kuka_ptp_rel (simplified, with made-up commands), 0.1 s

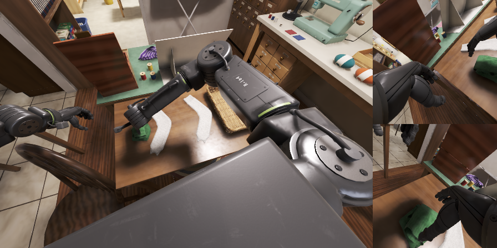R joints 86 12 -115 100 38 -62 110, 493 65 82, -1 15 -99, 100 7 0, 81, tips 12 -10 103, 18 89 104, 3 90 105, -11 90 103, -23 86 87. L joints 103 60 -122 106 76 -32 31, 537 232 151, -4 -9 -99, -91 41 -1, 40, tips 12 -13 104, 17 -65 105, 3 -65 105, -10 -66 102, -23 -68 91. Torso joints 713. Base. Head -25 59. Camera 115 -27 607, 46 -22 -86, -42 -91 0

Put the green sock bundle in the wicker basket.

R: PTP_REL {A1 -0.19, A2 -0.79, A3 -0.22, A4 -1.10, A5 0.53, A6 -0.14, A7 -0.62}
L: GRIP(39.7)
